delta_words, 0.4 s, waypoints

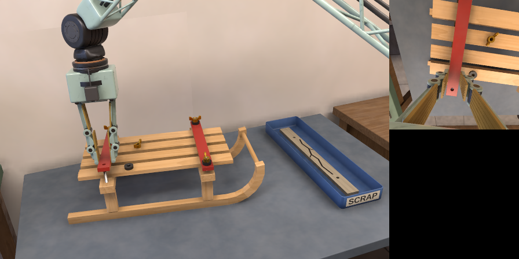R -282 564 941, 1 99 -14, 99 1 13, 31. Base. Camera 764, -3 47 88, 100 5 0

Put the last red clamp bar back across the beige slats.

R down 16 near 3 tipaway 5 tipleft 1 close 31 B500500500
